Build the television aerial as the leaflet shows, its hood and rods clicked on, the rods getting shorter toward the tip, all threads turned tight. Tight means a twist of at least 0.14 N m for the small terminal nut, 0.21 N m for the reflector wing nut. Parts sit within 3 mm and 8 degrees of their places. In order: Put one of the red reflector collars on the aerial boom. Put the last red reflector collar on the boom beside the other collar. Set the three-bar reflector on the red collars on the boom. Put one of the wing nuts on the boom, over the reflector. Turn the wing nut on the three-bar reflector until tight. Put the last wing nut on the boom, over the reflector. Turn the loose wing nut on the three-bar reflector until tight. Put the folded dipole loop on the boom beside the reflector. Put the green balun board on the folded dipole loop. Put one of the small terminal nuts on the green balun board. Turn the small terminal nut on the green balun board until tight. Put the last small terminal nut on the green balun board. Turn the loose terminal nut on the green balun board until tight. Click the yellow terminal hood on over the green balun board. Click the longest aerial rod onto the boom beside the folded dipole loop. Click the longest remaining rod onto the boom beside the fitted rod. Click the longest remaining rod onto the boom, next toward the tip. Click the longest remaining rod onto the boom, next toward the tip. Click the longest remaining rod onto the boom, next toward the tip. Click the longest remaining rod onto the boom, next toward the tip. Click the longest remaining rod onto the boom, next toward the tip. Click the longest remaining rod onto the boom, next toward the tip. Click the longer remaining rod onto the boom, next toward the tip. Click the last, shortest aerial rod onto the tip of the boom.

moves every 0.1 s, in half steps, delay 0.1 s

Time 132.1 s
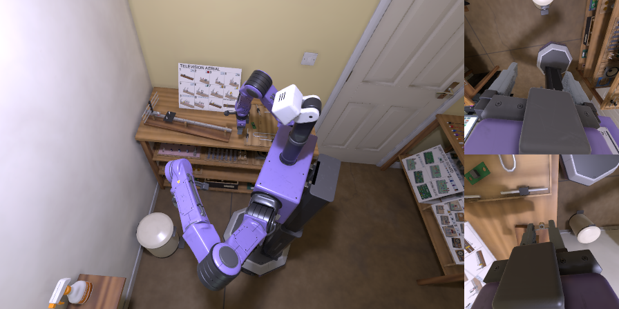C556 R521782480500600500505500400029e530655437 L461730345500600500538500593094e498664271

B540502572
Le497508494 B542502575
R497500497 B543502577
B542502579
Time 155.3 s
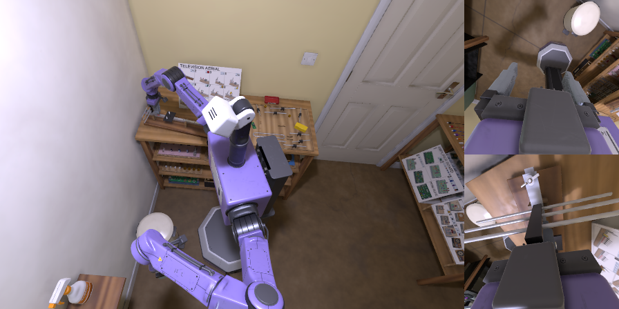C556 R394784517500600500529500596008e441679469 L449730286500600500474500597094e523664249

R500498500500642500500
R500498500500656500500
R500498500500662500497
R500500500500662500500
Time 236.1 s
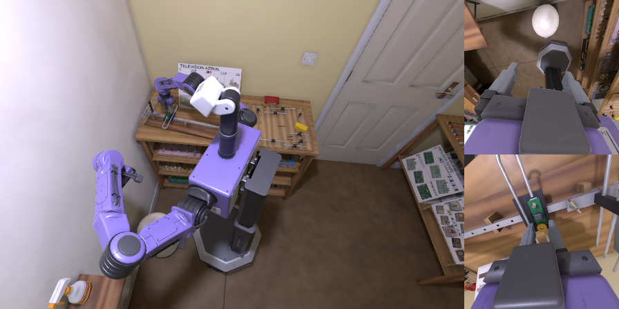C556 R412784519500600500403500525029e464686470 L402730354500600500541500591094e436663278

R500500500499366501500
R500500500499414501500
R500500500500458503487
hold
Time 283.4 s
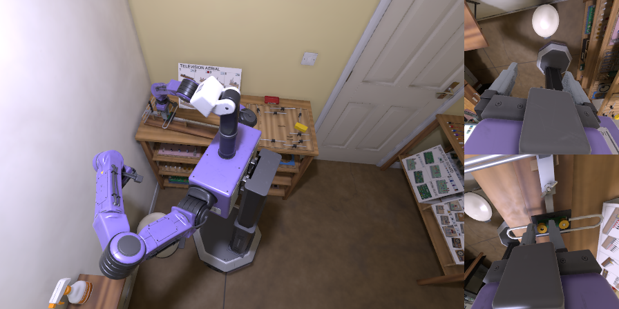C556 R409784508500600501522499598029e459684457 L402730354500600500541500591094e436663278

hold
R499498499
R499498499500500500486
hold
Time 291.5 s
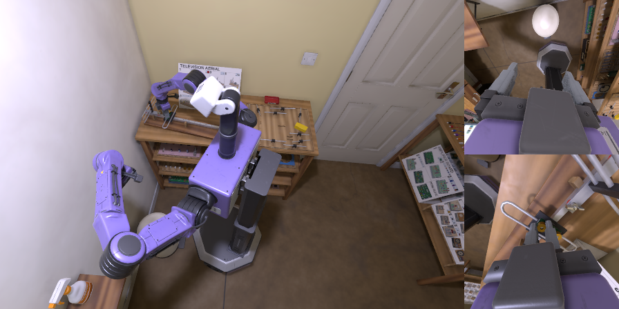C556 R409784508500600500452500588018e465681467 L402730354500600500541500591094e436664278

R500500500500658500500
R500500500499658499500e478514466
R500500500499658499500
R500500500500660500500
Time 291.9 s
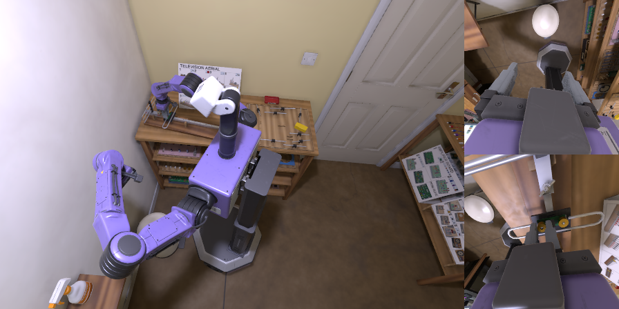C556 R409784508500600500536500593018e462682462 L402730354500600500541500591094e436663278

R500500500500660500500
R500500500500660500500
R500500500500658500500
R500500500500658500500
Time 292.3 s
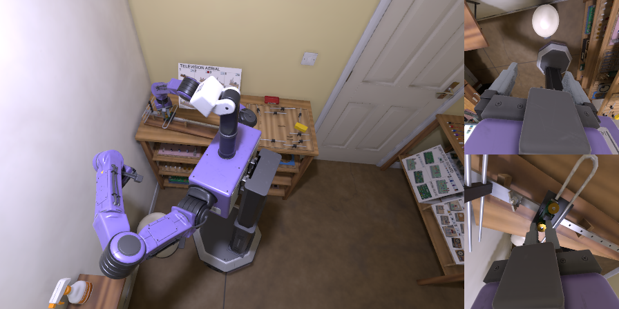C556 R409784508500600500594500533018e459684458 L402730354500600500541500591094e436663278

R500500500500658500500e486516474
R500500500500660500500
R500500500501660499500
R500500500501660499500
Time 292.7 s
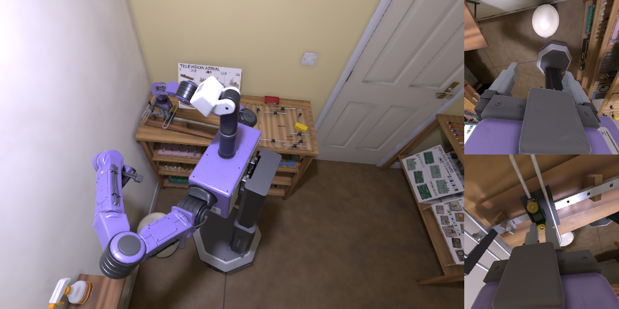C556 R409784508500600500587500450018e457686454 L402730354500600500541500591094e436663278

R500500500500658500500
R500500500500658500500e492514483
R500500500500652500500
R500500500500612500500
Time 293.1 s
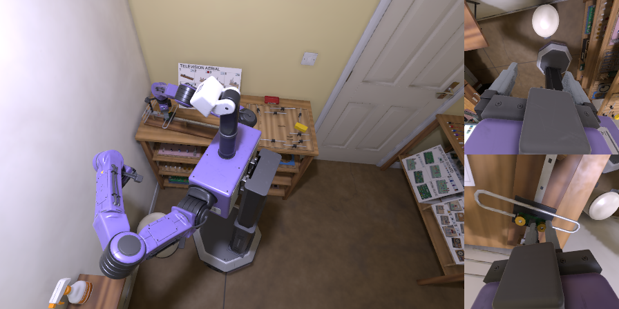C556 R409784508500600500518500402018e456688452 L402730354500600500541500591094e436663278

hold
R500500500500526500500
hold
hold
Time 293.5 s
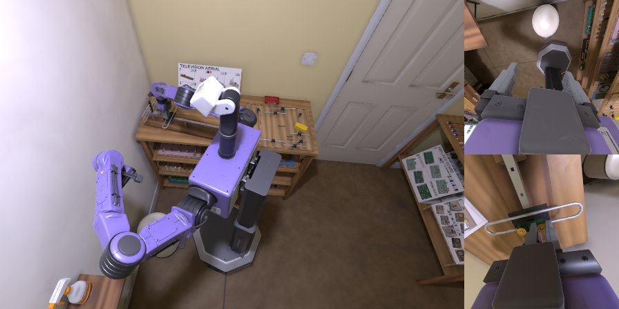C556 R409784508500600500471500404018e455689450 L402730354500600500541500591094e436663278

hold
R500500500500500500511
hold
hold
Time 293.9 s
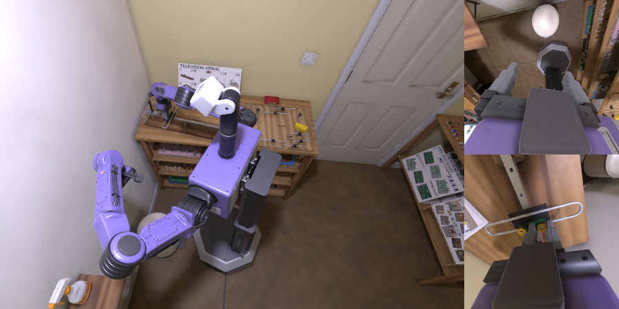C556 R409784508500600500469500405029e455689450 L402730354500600500541500591094e436663278

hold
R500500500500492500500
R500500500500452500500
R500500500500406500500
R500500500500368500500e504492510
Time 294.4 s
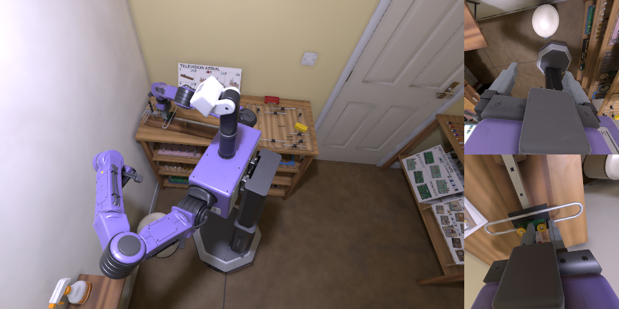C556 R409784508500600500481500402029e456689451 L402730354500600500541500591094e436663278

R500500500500350500500
R501498501500344500500
R500498500500342500500
R500498500500340500500e508488514
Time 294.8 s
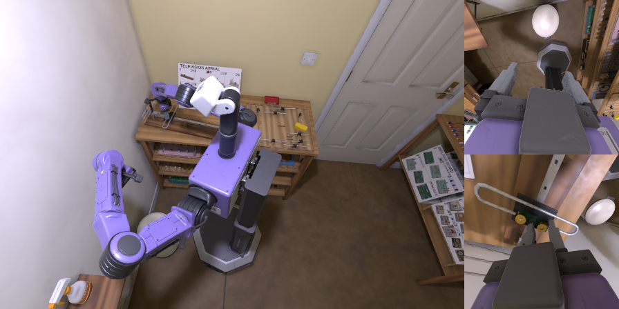C556 R409784508500600500556500417029e457687453 L402730354500600500541500591094e436663278

R500500500500340500500
R500500500500340500500
R500498500500342500500
R500498500500342500500
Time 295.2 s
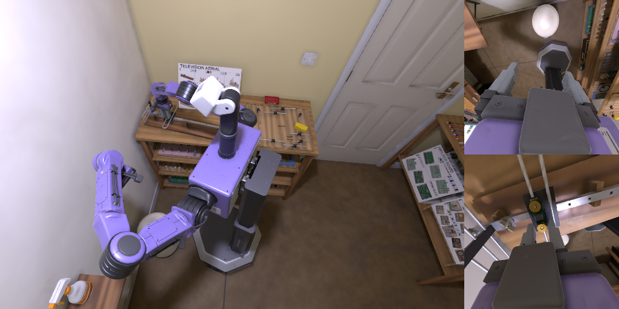C556 R409784508500600500598500479029e458685455 L402730354500600500541500591094e436663278

R500500500500342500500e512488521
R500500500500340500500
R500500500500340500500
R500500500500340500500
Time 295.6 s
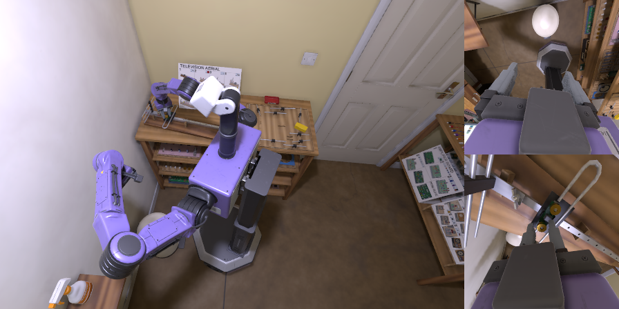C556 R409784508500600500580500560029e460683459 L402730354500600500541500591094e436663278

R501500499500342500500e514492529
R500498500500342500500
R500498500500342500500
R500498500500340500500
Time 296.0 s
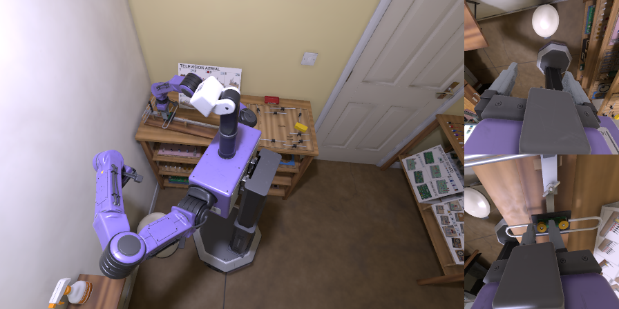C556 R409784508500600500506500600029e462682463 L402730354500600500541500591094e436663278

R500500500500340500500
R500500500500340500500
R500500500500342500500e521498530
R500500500500342500500
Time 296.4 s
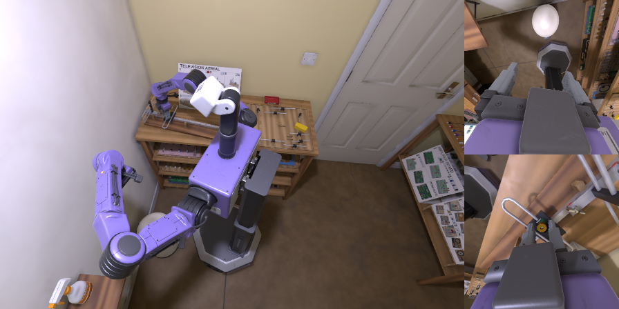C556 R409784508500600500427500569029e466681469 L402730354500600500541500591094e436663278

R500500500500342500500
R500498500500342500500
R500498500500350500500
R501498501501388501500
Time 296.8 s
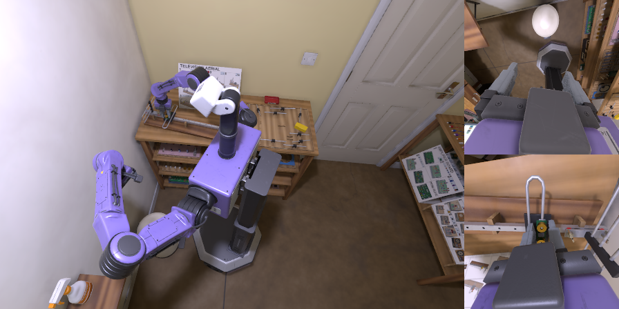C556 R409784508500600500401500490029e469681474 L402730354500600500541500591094e436663278

R501500501501436501487
R500500500
R499500499500492500500
R500500500500498500496
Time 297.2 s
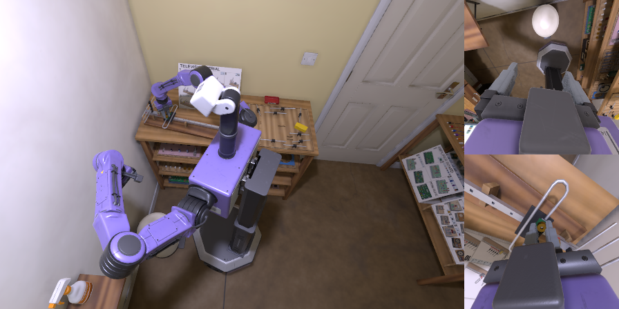C556 R409784508500600501417500444018e472681478 L402730354500600500541500591094e436663278

hold
hold
R500500500500548500500
R500500500500596500500
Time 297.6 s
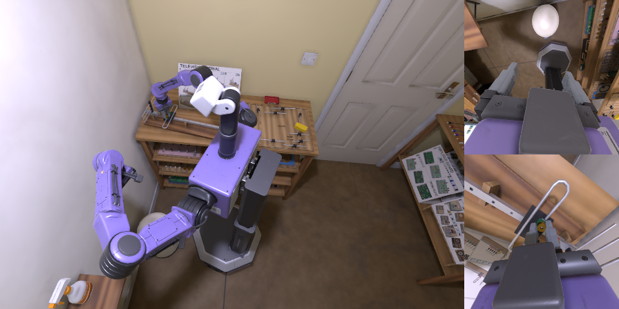C556 R409784508500600501417500444018e471681478 L402730354500600500541500591094e436663278

R500500500500636500500
R500500500500652500500
R500500500500658500500
R500500500500658500500e472500457
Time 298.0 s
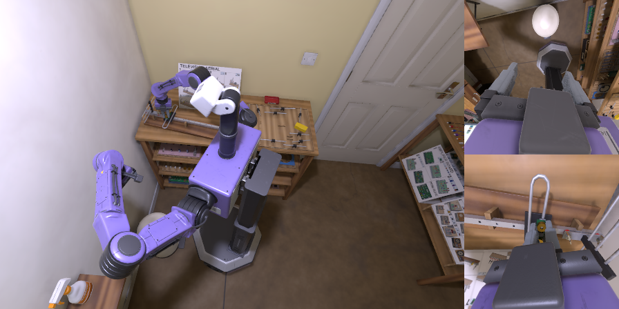C556 R409784508500600500400500500018e469681474 L402730354500600500541500591094e436663278

R500500500500660500500
R500500500500658500500
R500500500500660500500
R500500500500658500500
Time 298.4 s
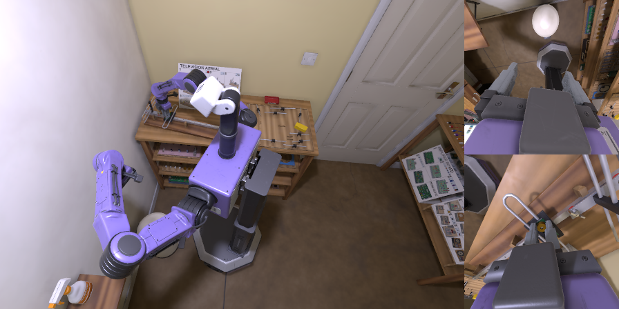C556 R409784508500600500443500582018e464681467 L402730354500600500541500591094e436664278

R500500500500660500500
R500500500499658499500
R500500500499658499500e479514467
R500500500500658500500
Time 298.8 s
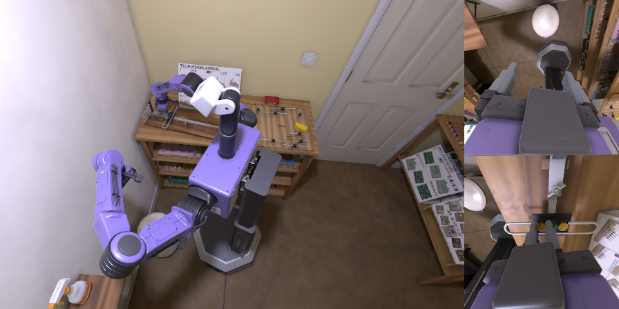C556 R409784508500600500515500599018e462682463 L402730354500600500541500591094e436664278

R500500500500660500500
R500500500501660499500
R500500500500660500500
R500500500500658500500
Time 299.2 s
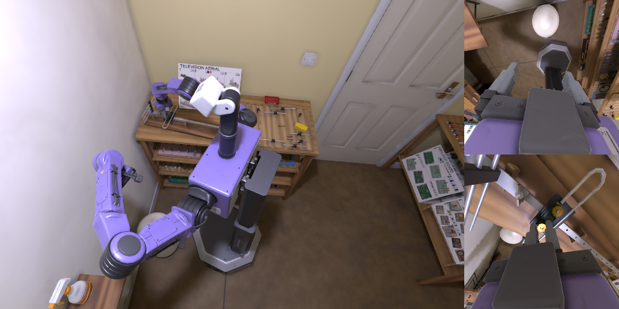C556 R409784508500600500590500543018e459684458 L402730354500600500541500591094e436663278

R500500500500658500500e486514474
R500500500500660500500
R500500500500660500500
R500500500501660499500
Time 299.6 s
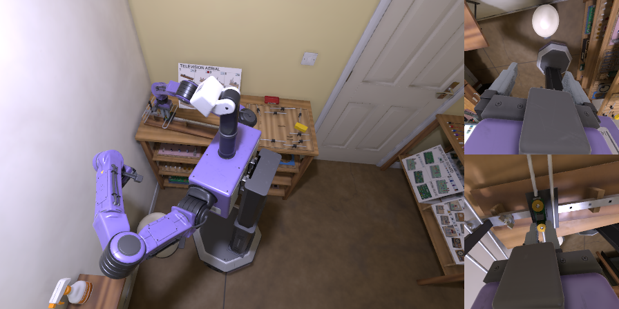C556 R409784508500600500591500459018e457686454 L402730354500600500541500591094e436663278

R500500500501658499500
R500500500500658500500e490516481
R500500500500658500500
R500500500500652500500
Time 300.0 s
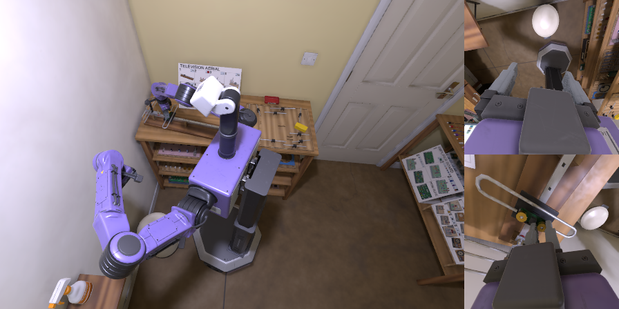C556 R409784508500600500539500408018e456688452 L402730354500600500541500591094e436663278

R500500500500612500500
R500500500500566500500
hold
hold
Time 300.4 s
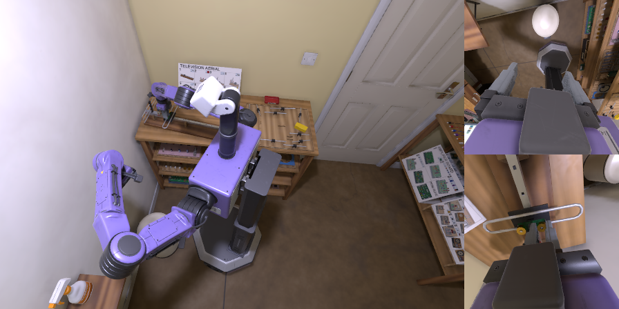C556 R409784508500600500473500404018e455689451 L402730354500600500541500591094e436664278

hold
hold
R500500500500500500511
hold
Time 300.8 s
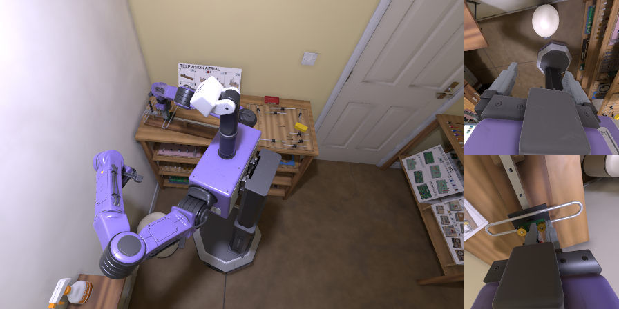C556 R409784508500600500469500405020e455689450 L402730354500600500541500591094e436664278

hold
hold
R500500500500492500500
R500500500500452500500
R500500500500404500500e503496503
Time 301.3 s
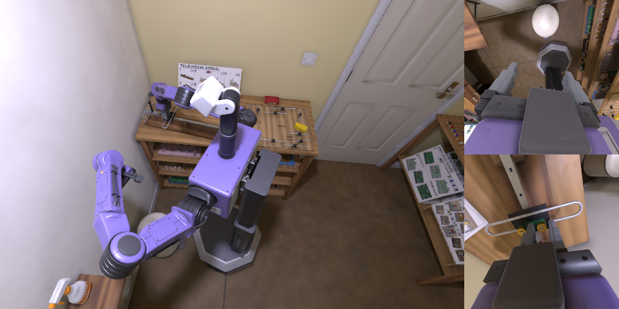C556 R409784508500600500469500405029e455689450 L402730354500600500541500591094e436664278

R500500500500366500500
R500500500500350500500
R500498500500344500500
R501498501500342500500
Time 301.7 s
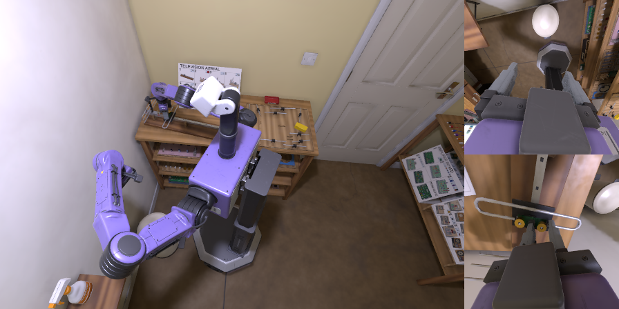C556 R409784508500600500537500407029e456688452 L402730354500600500541500591094e436663278

R500498500500340500500e508486514
R501500499500340500500
R500500500500340500500
R500500500500340500500
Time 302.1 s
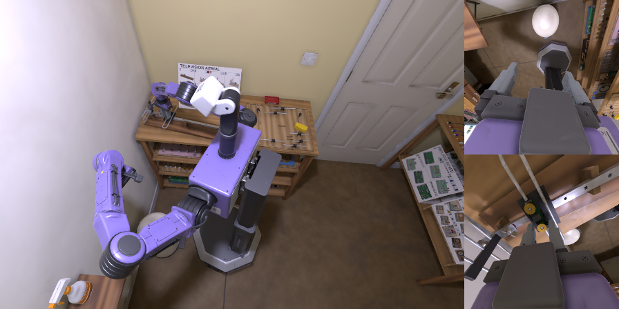C556 R409784508500600500595500468029e458685455 L402730354500600500541500591094e436663278

R500498500500342500500e511488520
R500498500499342501500
R501500501500342500500
R500500500500340500500
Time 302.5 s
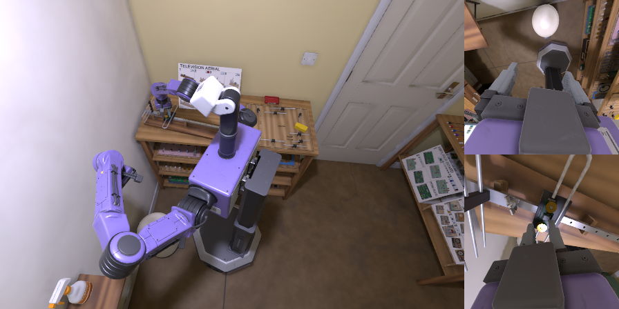C556 R409784508500600500586500551029e460683459 L402730354500600500541500591094e436663278

R500500500500340500500e514490526
R500500500500340500500
R500498500500340500500
R500498500500342500500
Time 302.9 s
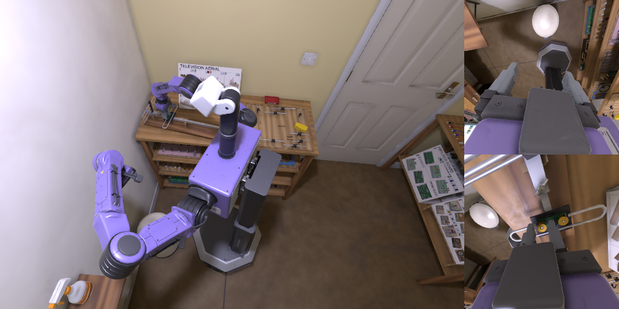C556 R409784508500600500527500596029e461682462 L402730354500600500541500591094e436663278

R500498500500342500500
R500500500500342500500e519496531
R500500500500340500500
R500500500500340500500
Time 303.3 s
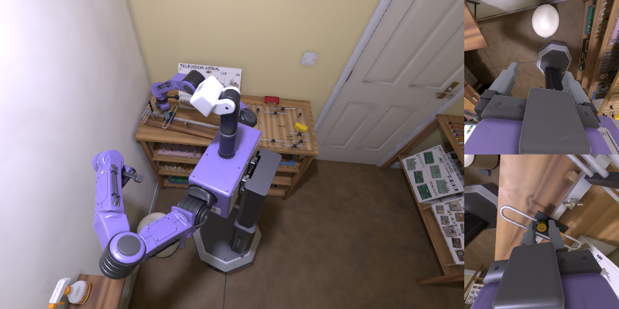C556 R409784508500600500444500583029e465681467 L402730354500600500541500591094e436663278

R500500500500340500500
R500500500500342500500
R500498500500342500500
R500498500499350501500e524504533
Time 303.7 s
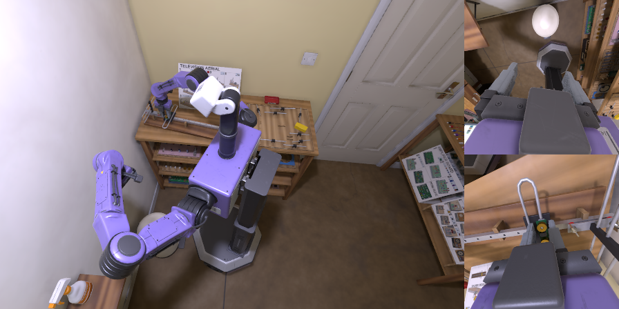C556 R409784508500600500400500500029e469681475 L402730354500600500541500591094e436663278

R500498500499388501500
R500500500500436500487
R500500500501474501500
R500500500501492501496
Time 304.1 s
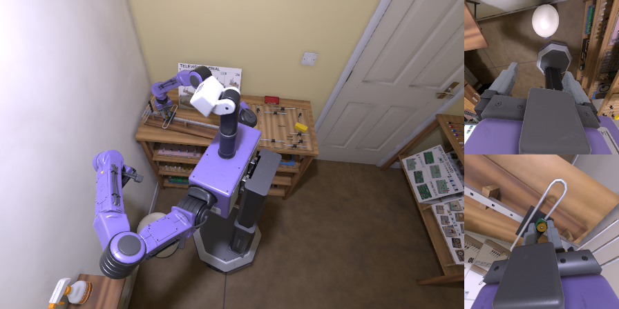C556 R409784508500600500415500447018e471682477 L402730354500600500541500591094e436663278

hold
hold
hold
R500500500499548499500
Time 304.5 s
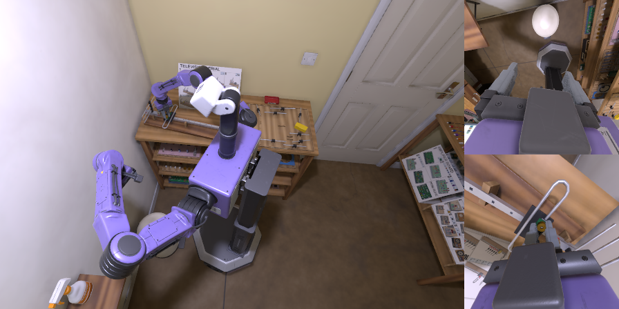C556 R409784508500600500417500444018e471681477 L402730354500600500541500591094e436663278

R500500500499596499500
R500500500500636500500
R500500500500652500500
R500500500500658500500
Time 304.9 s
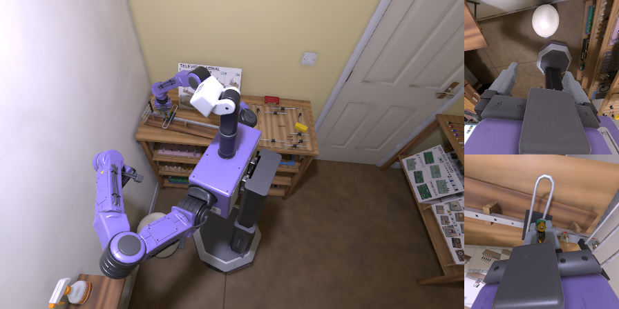C556 R409784508500600500401500489018e470681475 L402730354500600500541500591094e436663278

R500500500500658500500
R500500500501658499500
R500500500501658499500e471506459
R500500500500660500500
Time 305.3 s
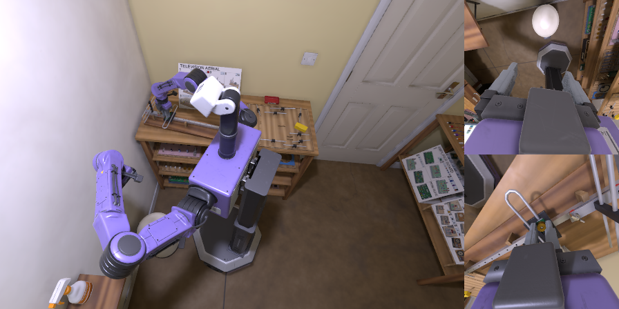C556 R409784508500600500427500568018e466681470 L402730354500600500541500591094e436663278

R500500500500660500500
R500500500500660500500
R500500500500658500500
R500500500500658500500
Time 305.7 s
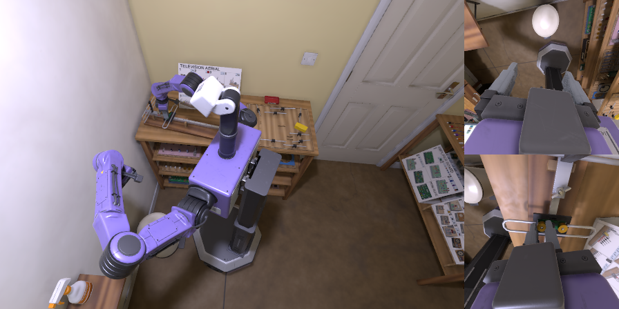C556 R409784508500600500515500599018e462682463 L402730354500600500541500591094e436663278

R500500500500658500500e481514469
R500502500500660500500
R500502500500660500500
R500502500500660500500
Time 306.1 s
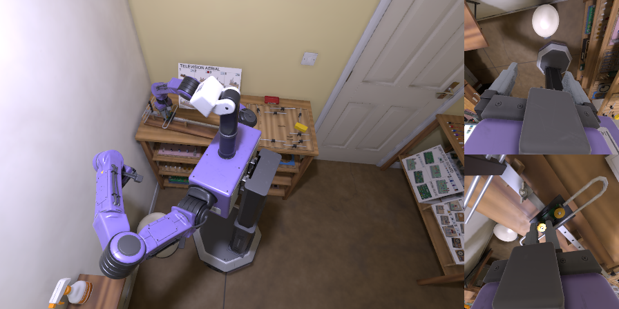C556 R409784508500600500579500562018e460683459 L402730354500600500541500591094e436663278

R500500500500660500500
R500500500500658500500e486516477
R500502500500658500500
R500502500500658500500
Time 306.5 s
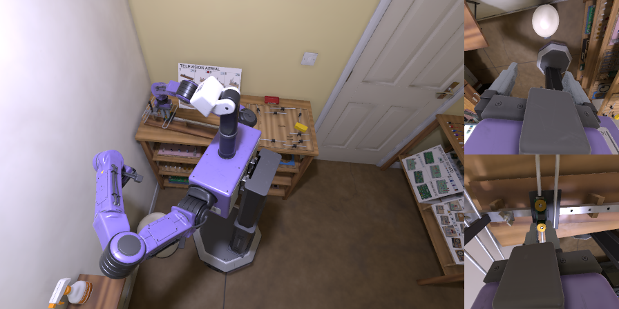C556 R409784508500600500598500480018e458685456 L402730354500600500541500591094e436663278

R500502500500660500500
R500502500500660500500
R500500500500660500500e489516483
R500502500500658500500
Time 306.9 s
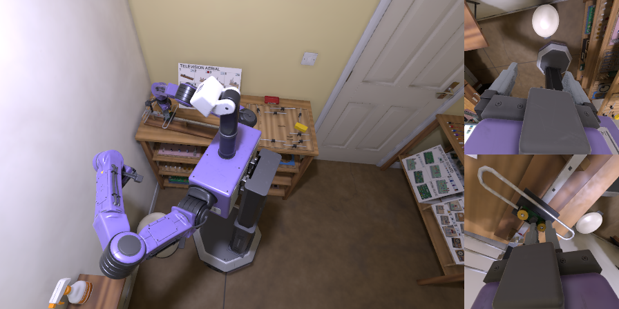C556 R409784508500600500548500412018e457687453 L402730354500600500541500591094e436663278

R500502500500650500500
R500500500500612500500
hold
hold
